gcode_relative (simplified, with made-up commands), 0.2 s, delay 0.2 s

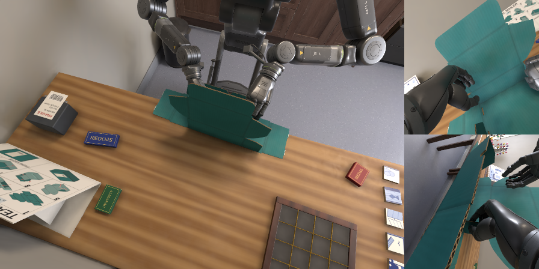R 451 -93 856, 68 -16 -71, 27 96 4, 0, tips 10 42 122, 17 53 124, 7 45 63, -10 43 56, -22 42 51. L 453 82 956, 42 -18 -89, -89 12 -44, 32, tips 15 -25 124, 21 -72 125, 4 -72 125, -12 -71 122, -28 -72 109. Base. Camera 852 40 1590, -40 -10 -91, -28 96 1

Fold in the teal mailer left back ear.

T1 G91 G1 X-0.1 Y0.3 Z0.1
T2 G91 G1 X1.1 Y37.3 Z-13.0 A-3.2 B3.2 C-0.5 S19.7
T2 M100 (thumb) 0.0 -4.2 0.4
T2 M100 (index) 0.0 3.7 0.1
T2 M100 (middle) 0.0 2.4 0.1
T2 M100 (ring) 0.0 3.6 0.0
T2 M100 (little) 0.0 3.7 0.0
